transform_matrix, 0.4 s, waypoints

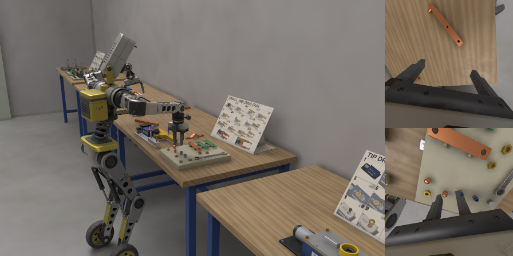R 233 -455 944, 0 1 -100, 39 -92 -1, 32. L 434 383 1060, 19 -17 -97, -76 60 -26, 110. Base. Camera -924 -2087 1664, 58 76 -30, 79 -61 0
right matrix: 0.920 0.392 0.001 0.233 0.392 -0.920 0.008 -0.455 0.004 -0.007 -1.000 0.944; gripper: 0.032
left matrix: -0.624 -0.758 0.189 0.434 -0.781 0.599 -0.174 0.383 0.019 -0.257 -0.966 1.060; gripper: 0.110
base: 0.000 0.000 0.000

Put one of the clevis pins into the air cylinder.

right matrix: 0.996 0.094 0.001 0.157 0.094 -0.996 0.006 -0.587 0.002 -0.006 -1.000 0.930
left matrix: -0.624 -0.758 0.189 0.434 -0.781 0.600 -0.174 0.383 0.018 -0.256 -0.966 1.060
